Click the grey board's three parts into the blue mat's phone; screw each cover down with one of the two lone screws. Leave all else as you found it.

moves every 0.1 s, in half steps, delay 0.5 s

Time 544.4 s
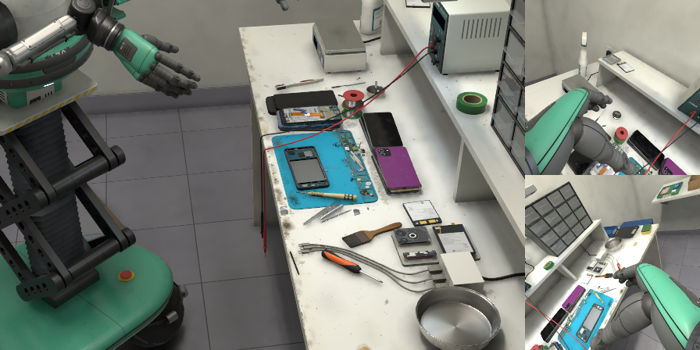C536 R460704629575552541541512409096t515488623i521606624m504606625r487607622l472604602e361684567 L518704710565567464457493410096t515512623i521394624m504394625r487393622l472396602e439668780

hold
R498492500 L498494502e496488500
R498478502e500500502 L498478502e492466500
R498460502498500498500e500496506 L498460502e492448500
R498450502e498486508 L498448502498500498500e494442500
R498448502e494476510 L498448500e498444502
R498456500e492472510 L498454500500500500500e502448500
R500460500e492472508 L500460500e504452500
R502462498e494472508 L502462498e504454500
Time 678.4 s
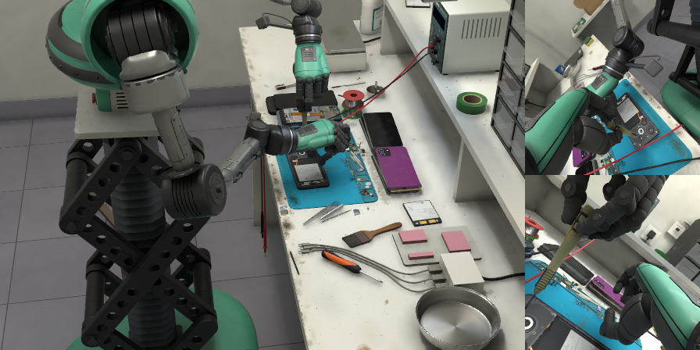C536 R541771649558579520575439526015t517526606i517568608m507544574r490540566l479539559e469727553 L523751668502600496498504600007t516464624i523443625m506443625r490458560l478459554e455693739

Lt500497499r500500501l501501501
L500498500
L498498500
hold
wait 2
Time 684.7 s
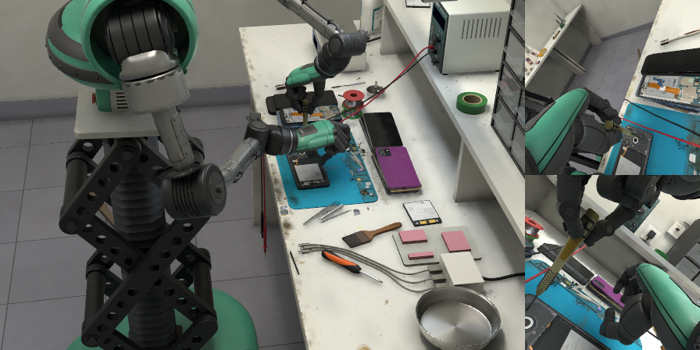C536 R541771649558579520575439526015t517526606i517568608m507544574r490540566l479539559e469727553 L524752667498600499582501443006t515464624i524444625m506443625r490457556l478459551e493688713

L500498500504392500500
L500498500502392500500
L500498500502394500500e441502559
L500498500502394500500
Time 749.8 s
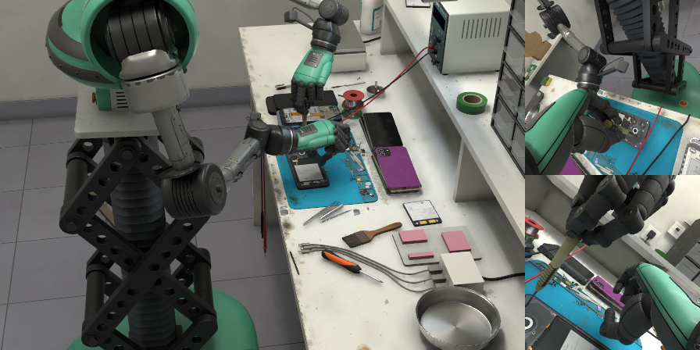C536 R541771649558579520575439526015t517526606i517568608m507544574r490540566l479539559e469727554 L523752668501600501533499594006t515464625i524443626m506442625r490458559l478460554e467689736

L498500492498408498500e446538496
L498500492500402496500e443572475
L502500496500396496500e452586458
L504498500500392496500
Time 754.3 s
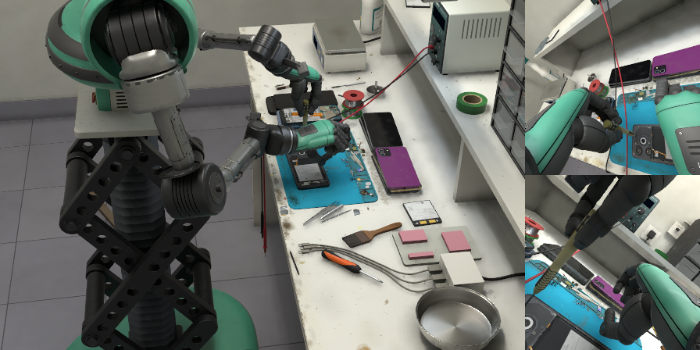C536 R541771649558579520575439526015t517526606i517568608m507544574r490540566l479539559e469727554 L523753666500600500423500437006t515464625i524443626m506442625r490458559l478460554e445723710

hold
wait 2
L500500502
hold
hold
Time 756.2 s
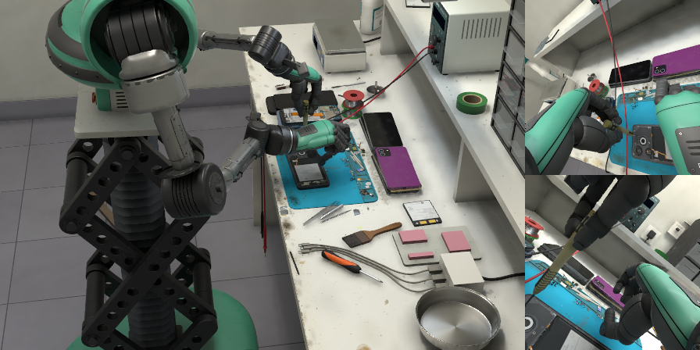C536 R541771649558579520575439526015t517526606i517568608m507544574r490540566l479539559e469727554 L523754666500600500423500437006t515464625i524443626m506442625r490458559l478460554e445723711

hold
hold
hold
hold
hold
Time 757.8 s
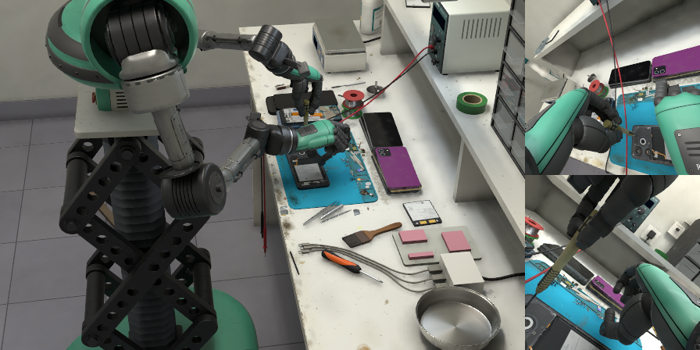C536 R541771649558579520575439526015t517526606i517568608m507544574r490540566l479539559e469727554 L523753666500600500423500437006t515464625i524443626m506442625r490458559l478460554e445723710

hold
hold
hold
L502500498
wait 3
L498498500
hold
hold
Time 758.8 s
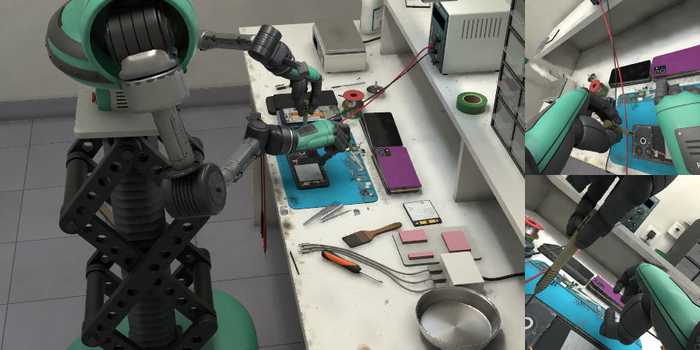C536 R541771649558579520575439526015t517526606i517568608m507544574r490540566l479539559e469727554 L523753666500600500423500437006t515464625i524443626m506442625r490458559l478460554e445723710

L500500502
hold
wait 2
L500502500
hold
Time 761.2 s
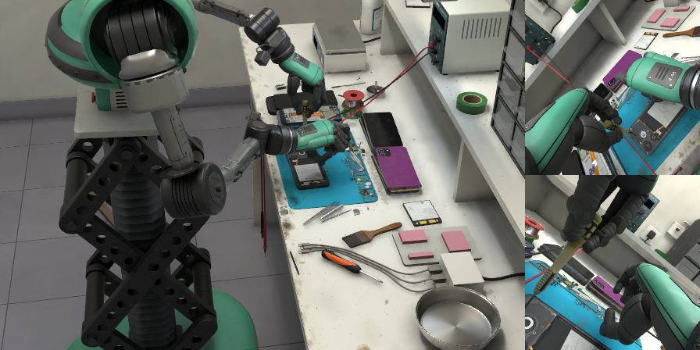C536 R541771649558579520575439526015t517526606i517568608m507544574r490540566l479539559e469727554 L523754667496600500406497535006t515464625i524443626m506442625r490458559l478460554e442701736

L500502500498600502500
L500502498498600502500
L500502498498600504500
L502502498498600504500
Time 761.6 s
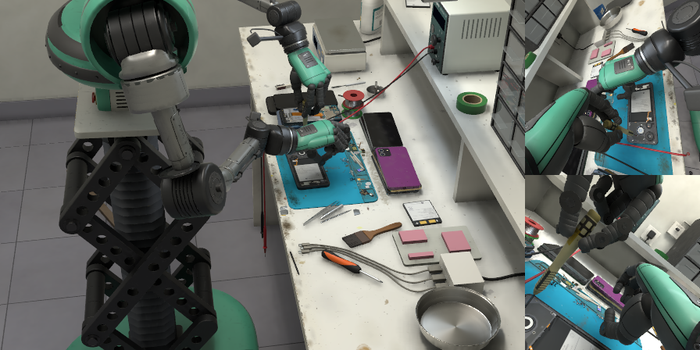C536 R541771649558579520575439526015t517526606i517568608m507544574r490540566l479539559e469727554 L523754668496600501453497588006t515464625i524443626m506442625r490458559l478460554e450694740

L502502498500600502500
L500504498500598500500
L498504500500598500500
L498502500502600502500
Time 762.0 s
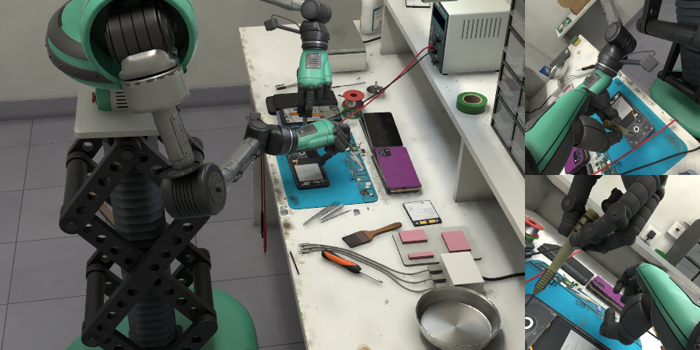C536 R541771649558579520575439526015t517526606i517568608m507544574r490540566l479539559e469727554 L523754668497600502524499597006t515464625i524443626m506443625r490458559l478460554e464698733

L500502498502600502500
L502502498502600500500
L500500498502598500500
L498500498502596500500
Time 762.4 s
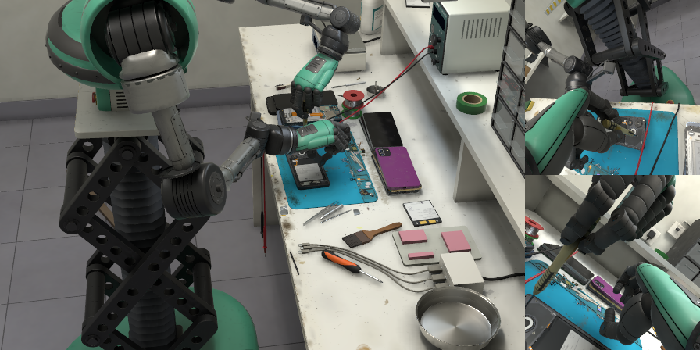C536 R541771649558579520575439526015t517526606i517568608m507544574r490540566l479539559e469727554 L523755667499600502583500556006t515464625i524443626m506443625r490458559l478460554e478698722

L500500498502580500500
L500500498502560500500
L500500500502532500500
L500500500500512500500
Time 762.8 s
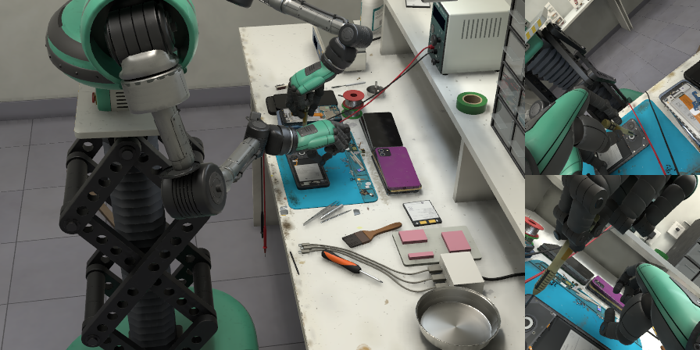C536 R541771649558579520575439526015t517526606i517568608m507544574r490540566l479539559e469727554 L523755667501600502599499486006t515464625i524443626m506443625r490458559l478460554e487696713

L500500500500502500500
hold
Le506490500
hold
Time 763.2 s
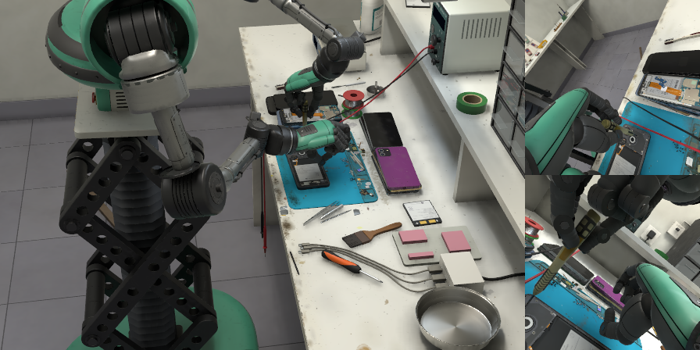C536 R541771649558579520575439526015t517526606i517568608m507544574r490540566l479539559e469727554 L523755667502600502583500444006t515464625i524443626m506443625r490458559l478460554e492691712

L500500500
hold
hold
hold
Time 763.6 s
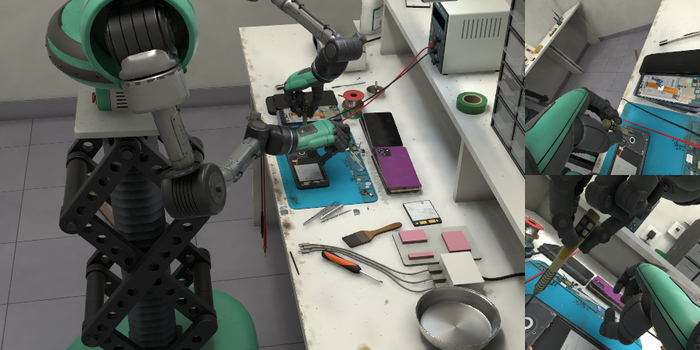C536 R541771649558579520575439526015t517526606i517568608m507544574r490540566l479539559e469727554 L523755667502600502582500443006t515464625i524443626m506443625r490458559l478460554e492690712

hold
L500494500
L500490500500496500500e504490504
L500492502500476500500e508476508
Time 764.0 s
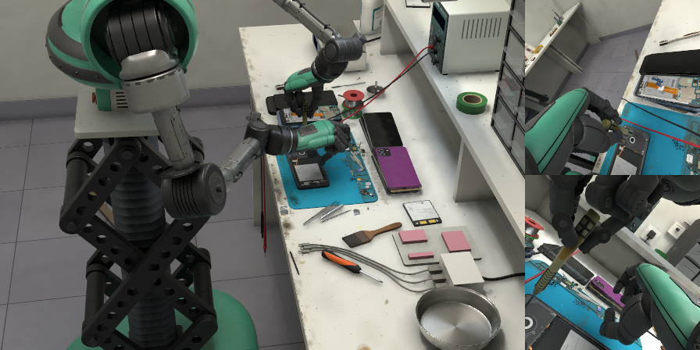C536 R541771649558579520575439526015t517526606i517568608m507544574r490540566l479539559e469727554 L523755667502600502582500443006t515464625i524443626m506443625r490458559l478460554e493690712

L500496502498450500500t500496499i499502499r500501501l501500501e503478514
L500496504498422498500
L498498506498402498500
L498498506498394498500m500501500e460510544
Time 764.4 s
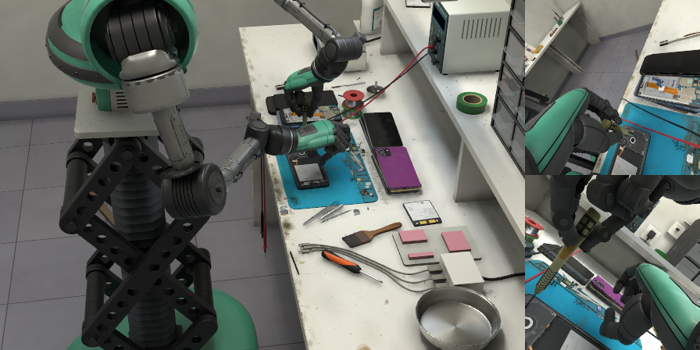C536 R541771649558579520575439526015t517526606i517568608m507544574r490540566l479539559e469727554 L523754667502600502583500444006t515464625i524443626m506443625r490458559l478460554e493689712

L498498504498394498500
L496498502496394498500
L496500504496392498500e433500563
L496500504498392498500
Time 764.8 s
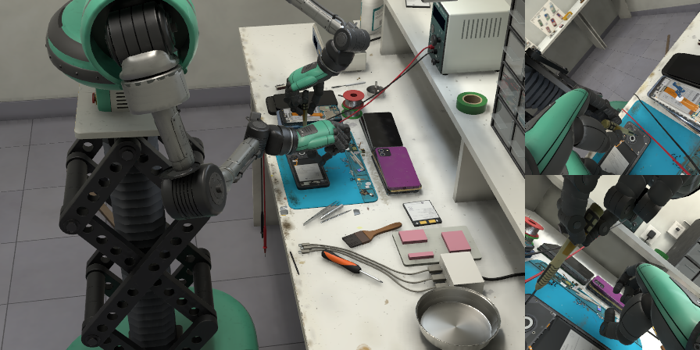C536 R541771649558579520575439526015t517526606i517568608m507544574r490540566l479539559e469727554 L523753668502600503600498494006t515464625i523443625m506443625r490459560l479460555e490687717

L496498500498394498500
L496498498498394498500
L496500498498394498500
L498500498498396496500e430470543
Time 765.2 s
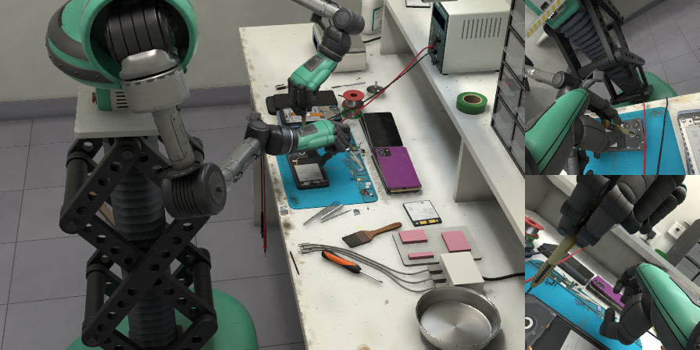C536 R541771649558579520575439526015t517526606i517568608m507544574r490540566l479539559e469727554 L523753668500600503574498567006t515464625i523443625m506442625r490459561l479460555e479688729

L498500498498400496500e436478531
L498500496498406496500e441498517
L498498494498410498500e446522504
L498498492498410498500e446548490
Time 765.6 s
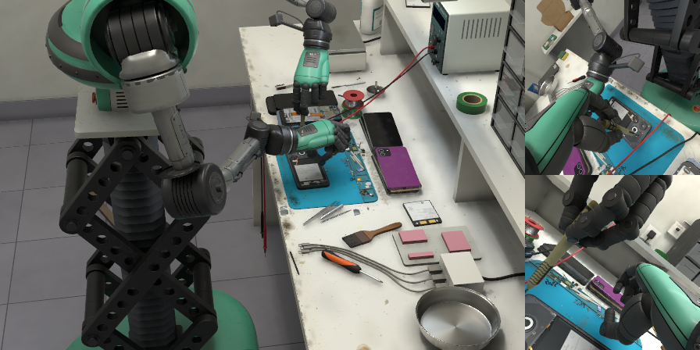C536 R541771649558579520575439526015t517526606i517568608m507544574r490540566l479539559e469727554 L522753668498600502504498600006t515464625i523443625m506442625r490459561l479460555e463686740

L500500492500404496500e455566476
L504500496502398496500e470574465
L506498496500394496500
L506498496500392496500
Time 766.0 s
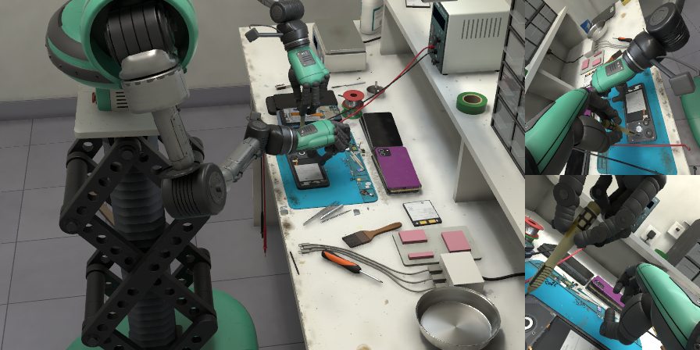C536 R541771649558579520575439526015t517526606i517568608m507544574r490540566l479539559e469727554 L522753668498600500438498578006t515464625i523443625m506442625r490459561l479460555e450685744

L506500498502390498500
L504500498502398498500
L504500498502416500500e526564415
L502500498502442500500
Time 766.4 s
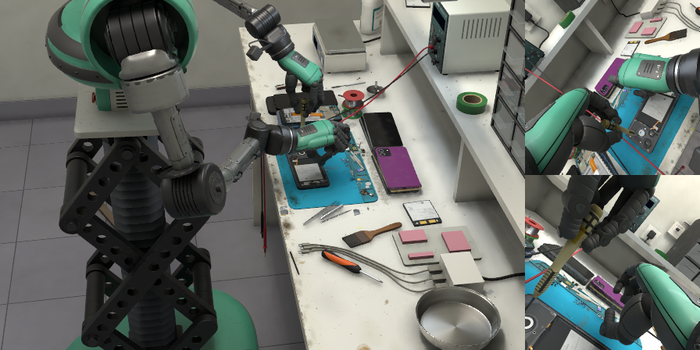C536 R541771649558579520575439526015t517526606i517568608m507544574r490540566l479539559e469727554 L522754666498600498401499516006t515464625i523443625m506442625r490459561l479460555e444700737

L500498498504472500500
hold
L500498500
hold
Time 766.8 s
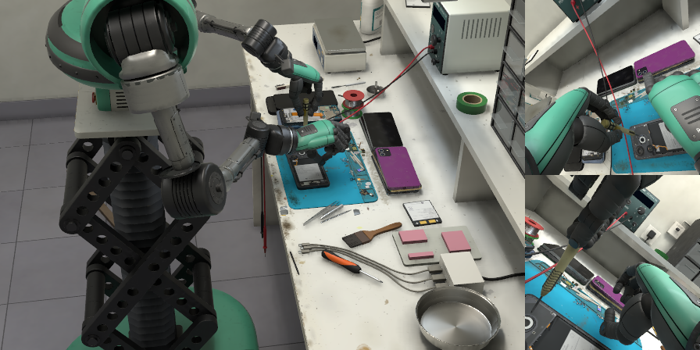C536 R541771649558579520575439526015t517526606i517568608m507544574r490540566l479539559e469727554 L523754666500600497415499447006t515464625i523443625m506442625r490459561l479460555e446717719

L500500504500500500500
L497500512
L495502516
L496502510
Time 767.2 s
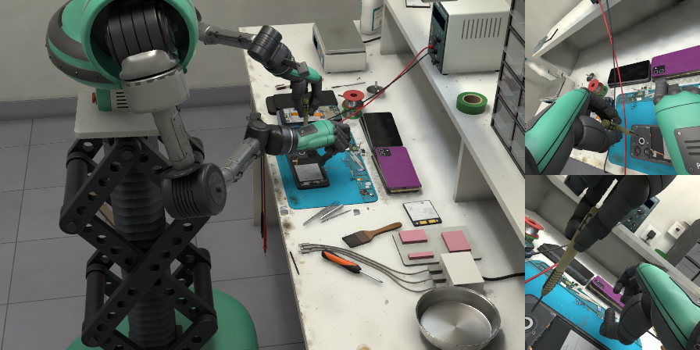C536 R541771649558579520575439526015t517526606i517568608m507544574r490540566l479539559e469727554 L523754666500600499423499437006t515464625i523443625m506442625r490459561l479460555e448720715

L498502502
hold
hold
hold
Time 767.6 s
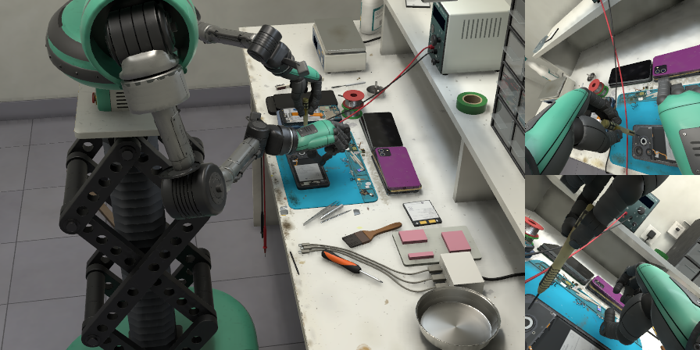C536 R541771649558579520575439526015t517526606i517568608m507544574r490540566l479539559e469727554 L523754668500600499423500437006t515464625i523443625m506442625r490459561l479460555e447719716

hold
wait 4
L500500494506500500500
L501500488510500500500
L500498490508500500500
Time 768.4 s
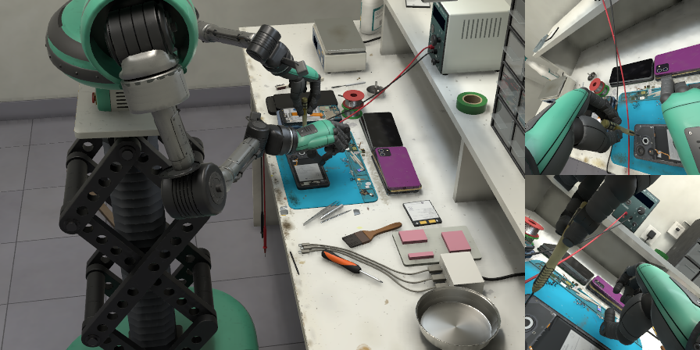C536 R541771649558579520575439526015t517526606i517568608m507544574r490540566l479539559e469727554 L523754668500600499423499437006t515464625i523443625m506442625r490459561l479460555e446719716

hold
hold
hold
hold
hold
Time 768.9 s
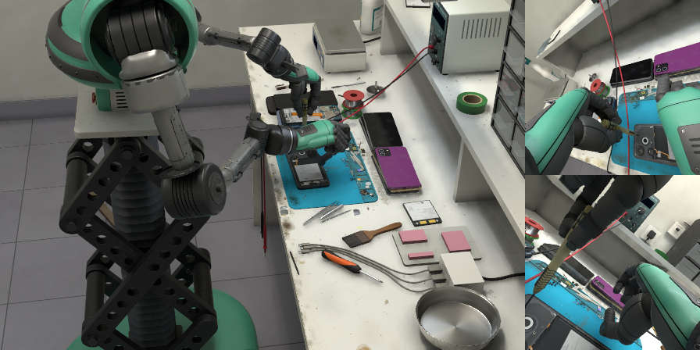C536 R541771649558579520575439526015t517526606i517568608m507544574r490540566l479539559e469727554 L523754667500600504423502437006t515464625i523443625m506442625r490459561l479460555e448720714

hold
L498502500
hold
L500502500
L500502500
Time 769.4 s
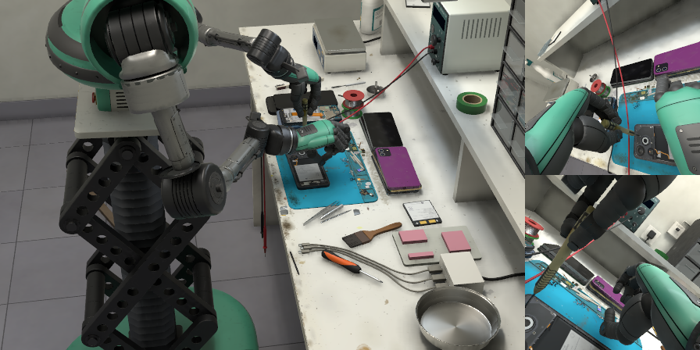C536 R541771649558579520575439526015t517526606i517568608m507544574r490540566l479539559e469727554 L523754667500600504423502437006t515464625i523443625m506442625r490459561l479460555e449720714

hold
hold
L500498500
L500496500
L502496500
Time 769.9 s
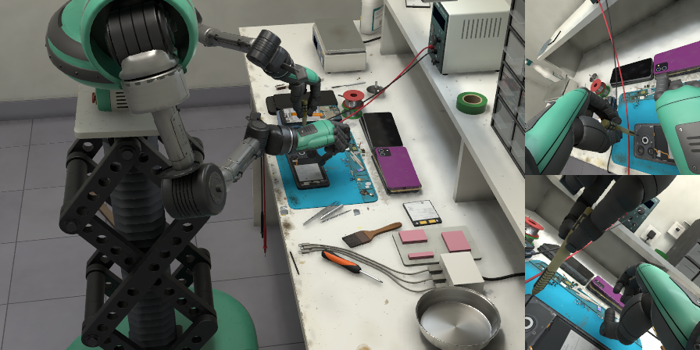C536 R541771649558579520575439526015t517526606i517568608m507544574r490540566l479539559e469727554 L523755667500600504423502437006t515464625i523443625m506442625r490459561l479460555e448720714

hold
hold
hold
hold
hold
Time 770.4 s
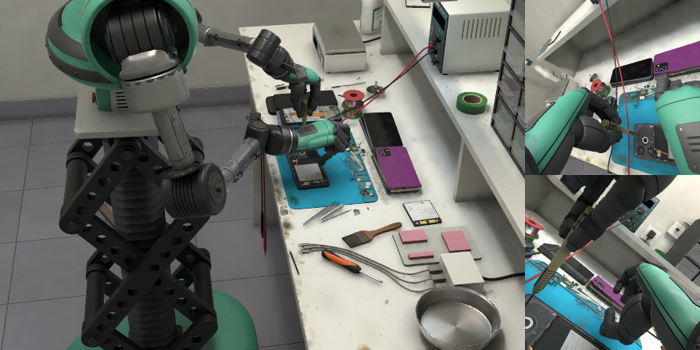C536 R541771649558579520575439526015t517526606i517568608m507544574r490540566l479539559e469727554 L523754667500600504423502437006t515464625i523443625m506442625r490459561l479460555e448720714

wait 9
L498500500
hold
hold
hold
hold
hold
hold
hold
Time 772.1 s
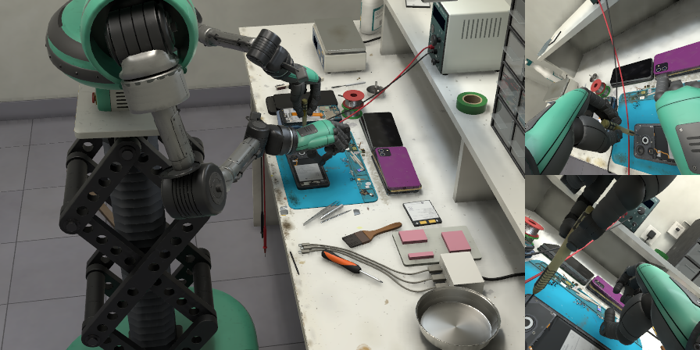C536 R541771649558579520575439526015t517526606i517568608m507544574r490540566l479539559e469727554 L523755667500600504423502437006t515464625i523443625m506442625r490459561l479460555e448720714

L500500500
L500502500
hold
hold
L500500500
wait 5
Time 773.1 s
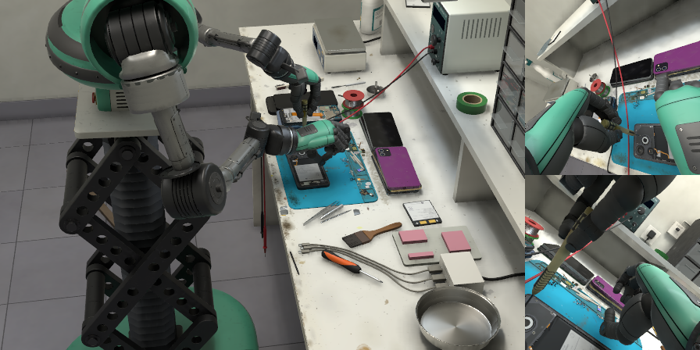C536 R541771649558579520575439526015t517526606i517568608m507544574r490540566l479539559e469727554 L523755667500600504423502437006t515464625i523443625m506442625r490459561l479460555e448720714

hold
hold
L500496500
L500494500
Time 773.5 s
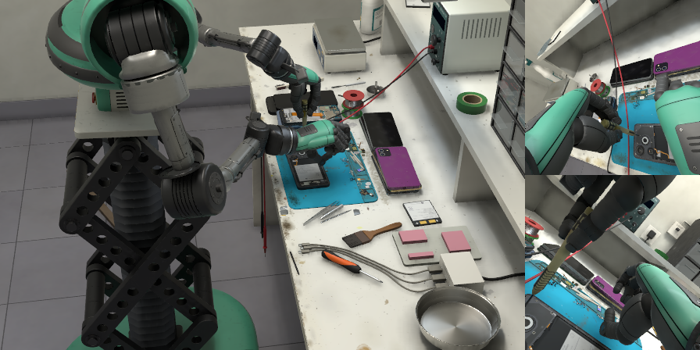C536 R541771649558579520575439526015t517526606i517568608m507544574r490540566l479539559e469727554 L523755667500600504423502437006t515464625i523443625m506442625r490459561l479460555e448720714

L502494498
hold
hold
hold
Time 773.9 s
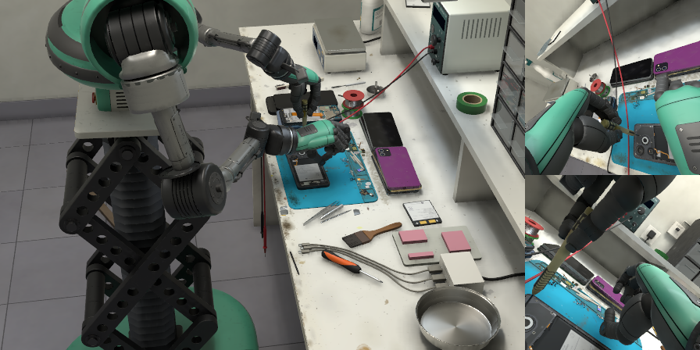C536 R541771649558579520575439526015t517526606i517568608m507544574r490540566l479539559e469727554 L523755667500600504423502437006t515464625i523443625m506442625r490459561l479460555e448720714

hold
hold
L498500502
hold
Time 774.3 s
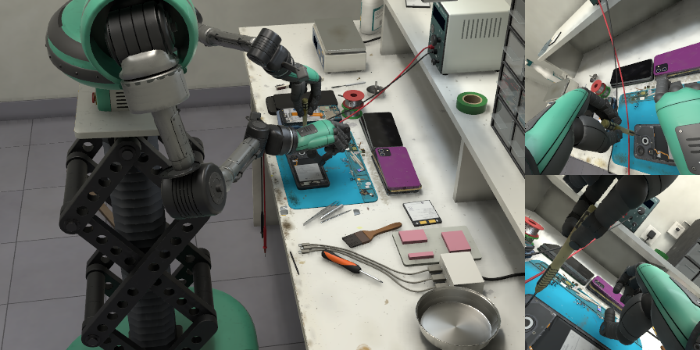C536 R541771649558579520575439526015t517526606i517568608m507544574r490540566l479539559e469727554 L523754667500600504423502437006t515464625i523443625m506442625r490459561l479460555e449720714

L500500500
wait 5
L500500500
L500502500
L500504500
L500504500
hold
hold
L498500500500504500500
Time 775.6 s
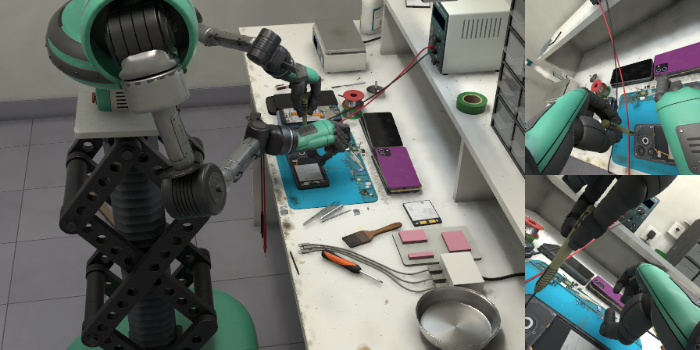C536 R541771649558579520575439526015t517526606i517568608m507544574r490540566l479539559e469727554 L523754667500600504423502437006t515464625i523443625m506442625r490459561l479460555e448720714

L500500500500522500500
L500500500500544500500
L500500502502570500500
L498500502502590500500
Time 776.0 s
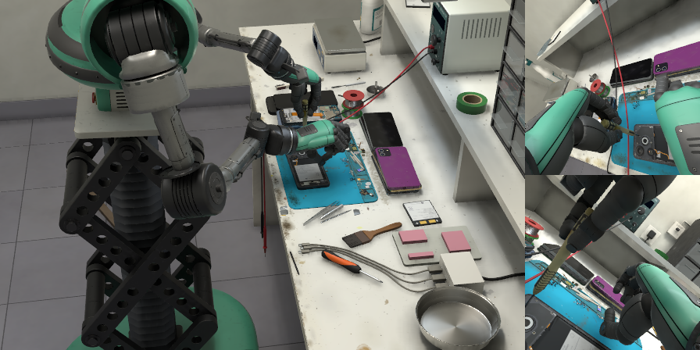C536 R541771649558579520575439526015t517526606i517568608m507544574r490540566l479539559e469727554 L523755667500600504423502437006t515464625i523443625m506442625r490459561l479460555e448720714

L498500502500598502500
L500500502500600502500m500502499
L500500502500600502500
L500500502498598502500
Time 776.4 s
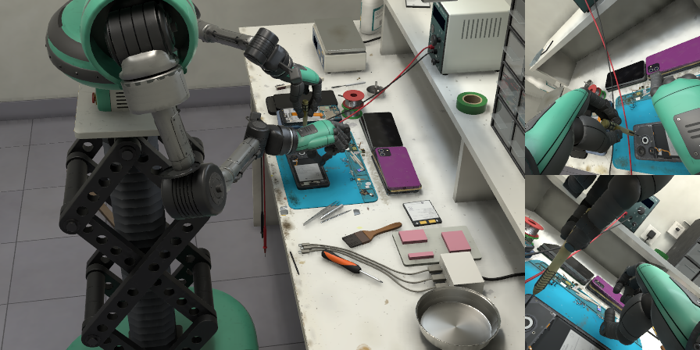C536 R541771649558579520575439526015t517526606i517568608m507544574r490540566l479539559e469727554 L523755667501600504410503456006t515464625i523443625m506442625r490459561l479460555e446715723

L500502504498598502500m500502499r500499499l500500499
L504502506498598500500t501495498
L504500506498598500500l500499499
L504500502498598502500m500502499
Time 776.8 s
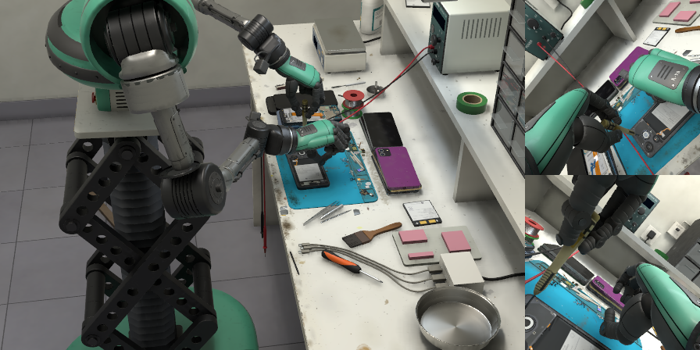C536 R541771649558579520575439526015t517526606i517568608m507544574r490540566l479539559e469727554 L522755667503600504404501527006t515464625i523443625m506443625r490459561l479460555e444697739

L504500500498600502500t500493498i500504499m500503499r499500499l500499499
L502500498500600502500t501490497i499505499m500504498r499499498l500499498
L502502498500600502500t501489496i499506498m500505497r500499497
L502502498500600502500m500505498
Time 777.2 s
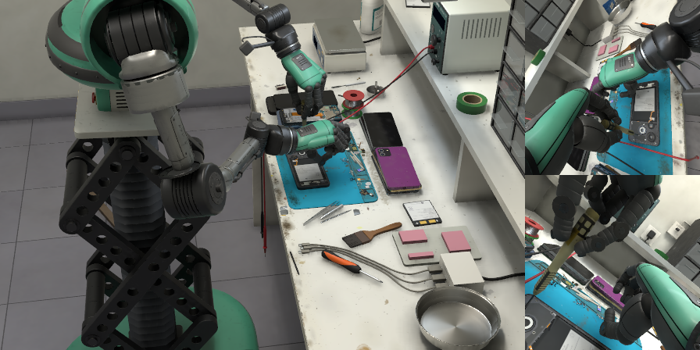C536 R541771649558579520575439526015t517526606i517568608m507544574r490540566l479539559e469727554 L523755668504600502445501584005t515463624i523443625m506443625r490458560l479460554e450688743

L502502498500600502500t501491497l500500499
L502502498502600502500t501490497
L502504498502600502500t501489497m500505498
L502504500502600502500
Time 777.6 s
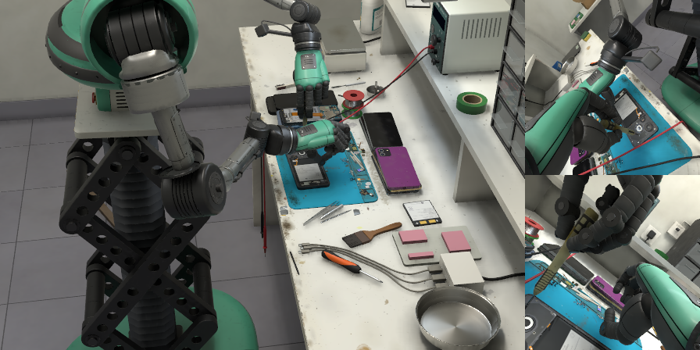C536 R541771649558579520575439526015t517526606i517568608m507544574r490540566l479539559e469727554 L523755668504600498515501599004t515463624i524444626m506443624r490458558l478459553e463692737

L500504500502600502500
L500502498502602502500t501490497r499499499
L502502498504602500500t501491497m500504498
L502502498504596500500t500492498i499504499
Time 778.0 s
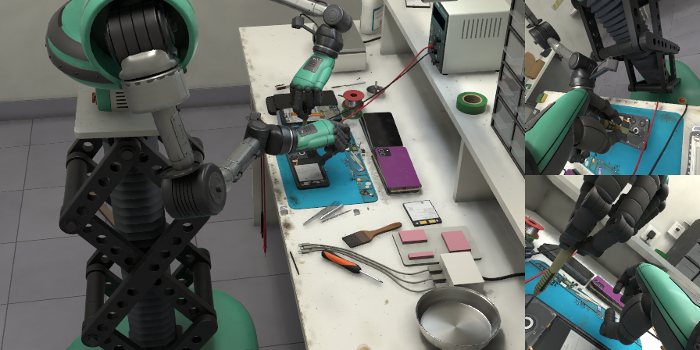C536 R541771649558579520575439526015t517526606i517568608m507544574r490540566l479539559e469727554 L523755667502600496577502564004t515463624i524444625m506444624r490457557l478458551e478695725

L500502498502580500500t500493498m500503499
L500502500502562500500
L500502500502536500500i499503499
Lt501494498
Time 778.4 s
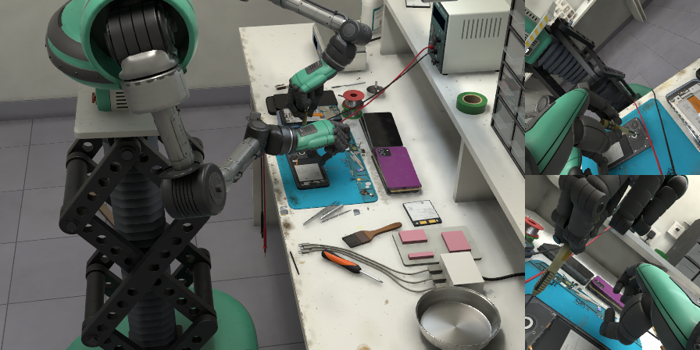C536 R541771649558579520575439526015t517526606i517568608m507544574r490540566l479539559e469727554 L523755667498600495600502495004t515463624i524444625m506444624r490457556l478458551e488693715

L500502500m500503499r500501501
Lt501495498m500502499l501500501
L500498500500500500500
L500494500t500495499i500502500r500500501l501501501
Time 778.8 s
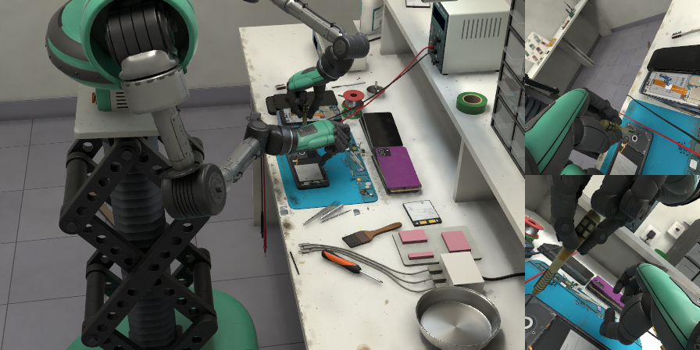C536 R541771649558579520575439526015t517526606i517568608m507544574r490540566l479539559e469727554 L524755667497600498584501445004t515463624i524444625m507443624r489457556l478458551e492691712

L500492500502496500500t500496499m500501500r500501502l501501501e510480504
L500492502502476500500i500502499l500501502e514468509
L500496502500450500500r500501502e503474514
L500498502500422498500
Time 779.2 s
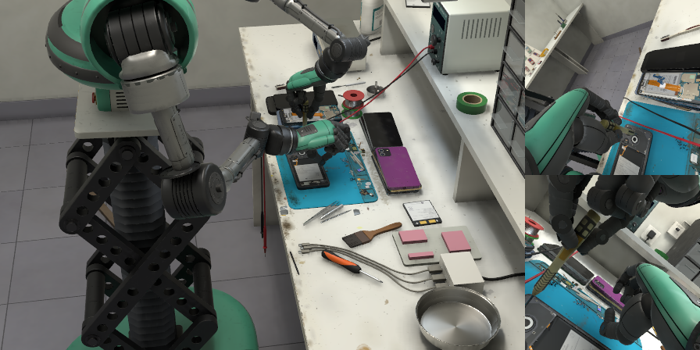C536 R541771649558579520575439526015t517526606i517568608m507544574r490540566l479539559e469727554 L524755667497600498582501443005t515464624i523444625m507443624r490457557l478458552e492691712

L498498504500404498500
L496500506500394498500e460510548
L496498504500392498500
L496498502500392498500
